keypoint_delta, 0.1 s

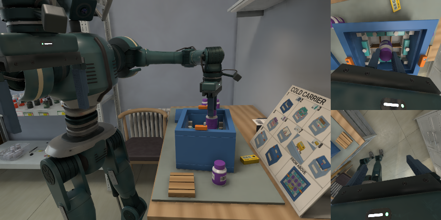R -191 96 316, 0 100 0, -49 0 -87, 110. L 168 251 732, 1 100 0, -45 0 -89, 32. Base. Camera 445, -2 31 95, 100 5 0

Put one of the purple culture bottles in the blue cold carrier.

R500500500 L500522501514500529485500472 B500500500
